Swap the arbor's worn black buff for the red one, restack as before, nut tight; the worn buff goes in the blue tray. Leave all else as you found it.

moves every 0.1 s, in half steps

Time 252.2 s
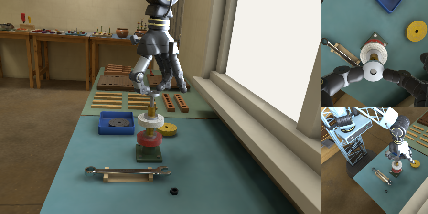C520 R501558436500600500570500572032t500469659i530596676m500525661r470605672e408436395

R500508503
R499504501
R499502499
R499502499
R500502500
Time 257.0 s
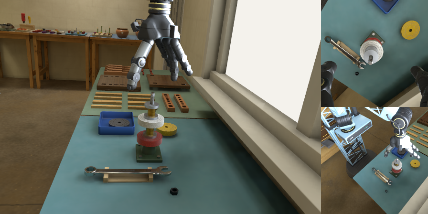C520 R502548440503600497570500572147t500413677i530622659m500583678r470622659e404433398

R523506576483500483500t500510499m500489500e520504546
R525528585480500480500t500510500m500489500e531510558
R526542589480498478500t500508500m500489500
R525546588480498478500t500507500m500489500
R525558585481500479500t500506500m500489500
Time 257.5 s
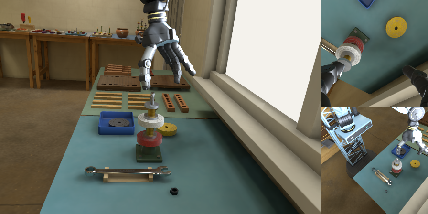C520 R509556461519596481570500572118t500425676i530622659m500566678r470622660e412435412

R525572582481500479500t500507500m500489500
R523586576483500481500t500508500m500496500
R519598566485498484500t500508499m500496500e557550575
R516608550488498487500t500509499e559556566
R511616536491498490500t500498500e555560558
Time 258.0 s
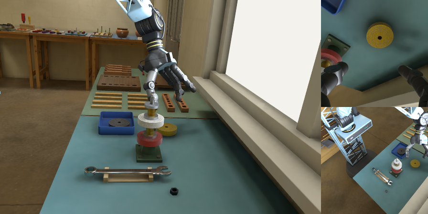C520 R515578477531590469570501572099t500436676i530622659m500558678r470622660e425446432

R506610524t500501500i500501499m500492500r500501499e547556549
R504596513499500496500i500503497m500499500r500503497e539548535
R501566501t500505500i500503497e527532521
R499534499t500503500m500501500e514516509
Rt500505500i500505496m500502500r500505496
